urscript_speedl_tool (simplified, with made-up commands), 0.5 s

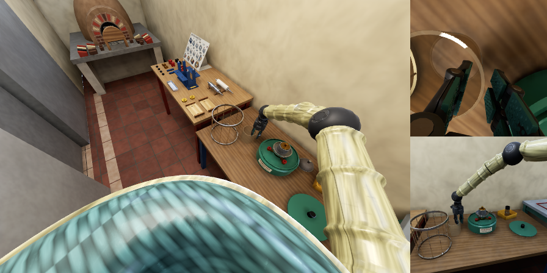R 390 831 657, 0 100 0, 85 0 -53, 31. Base. Camera 1622, 0 80 61, 100 0 0

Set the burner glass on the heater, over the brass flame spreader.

speedl(in_tool([0.000, -0.002, 0.001, 0.00, 0.00, 0.00]), a=5)
rq_move(255)
set_base([0.000, 0.000, 0.000])
